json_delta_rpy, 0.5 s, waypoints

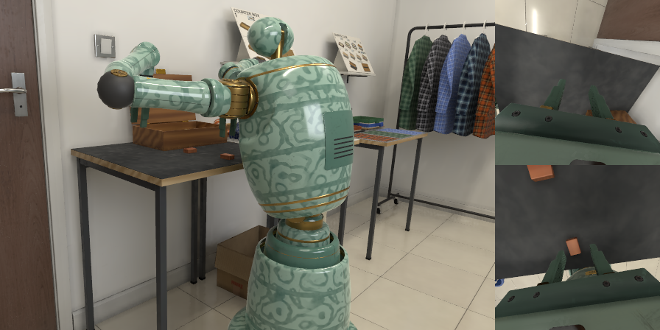R 335 33 892, 5 -1 -100, 6 -100 1, 46. L 452 333 941, 20 -1 -98, 98 0 20, 45. Base. Camera -647 1052 1094, 64 -74 -22, -75 -66 4

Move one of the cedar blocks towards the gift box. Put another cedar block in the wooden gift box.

{"right": {"position": {"x": -17.9, "y": 12.0, "z": -26.3}, "rotation": {"roll": 0.1, "pitch": 0.1, "yaw": 0.8}}, "left": {"position": {"x": 0.1, "y": 0.1, "z": 0.0}}, "base": {"forward": 0.2, "left": 0.2, "turn_left": 0.0}}
